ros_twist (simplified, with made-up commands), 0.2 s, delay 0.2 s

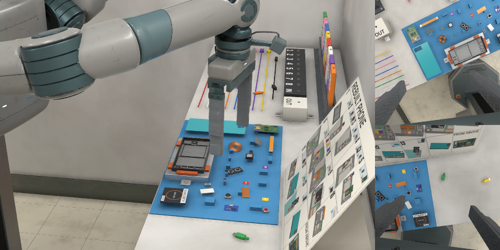R 674 -18 227, -1 0 -100, 0 -100 0, 128. L 474 357 329, -1 0 -100, 0 -100 0, 128. Base. Camera 1061 -1011 768, -39 81 -44, 90 43 -1

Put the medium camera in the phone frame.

right_twist: {linear: {x: -0.018, y: 0.000, z: 0.012}, angular: {x: 0.00, y: -0.02, z: 0.00}}
right_gripper: {position: 0.128}
left_twist: {linear: {x: -0.020, y: 0.000, z: 0.008}, angular: {x: 0.00, y: -0.02, z: 0.00}}
left_gripper: {position: 0.128}
cmd_vel: {linear: {x: -0.010, y: 0.000}, angular: {z: 0.00}}
